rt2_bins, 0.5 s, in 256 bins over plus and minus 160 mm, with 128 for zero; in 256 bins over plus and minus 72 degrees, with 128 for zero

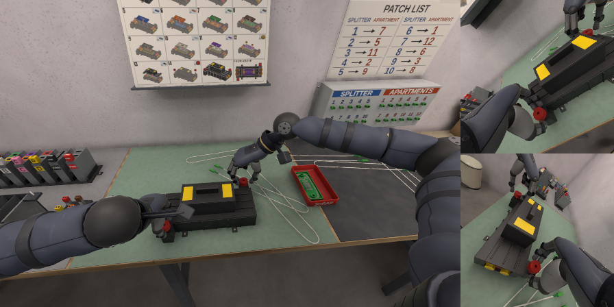R 509 -220 72, 0 -1 -100, 40 92 -1, 31, tips 15 24 124, 24 69 125, 6 70 126, -10 40 66, -21 39 60. L 436 40 71, 0 -1 -100, -97 22 0, 30, tips 15 -24 124, 24 -69 126, 6 -70 125, -10 -40 66, -21 -39 60. Base. Head -20 39. Camera 130 -30 519, 73 -27 -62, -35 -94 0

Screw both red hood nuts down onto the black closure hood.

0 128 128 128 128 128 151 235 128 132 127 127 127 127 128 125 127 128 128 127 128 128 128 128 128 129 128 128 151 237 129 124 127 127 132 127 128 131 128 128 128 128 128 128 127 128 128 128 128 128
